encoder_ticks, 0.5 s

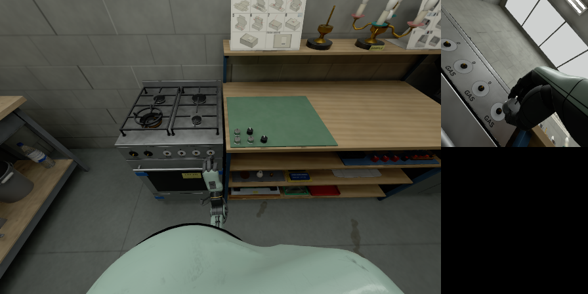R joints 32 -8 80 -14 49 -5, 558 -232 807, 84 -53 -10, 24 21 95, 25, tips 20 34 148, 31 78 150, 8 77 149, -13 52 67. Torso joints 555. Base. Head -29 50. Camera 97 -37 1531, 56 -31 -77, -48 -87 0
2410,1951,2960,1892,2609,1989,25,20,34,148,31,78,150,8,77,149,-13,52,67,555,0,0,2048,1719,2618

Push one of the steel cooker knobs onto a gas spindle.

2446,2013,2821,1835,2776,2034,10,23,53,143,29,66,146,8,70,147,-13,52,67,555,0,0,2048,1719,2618
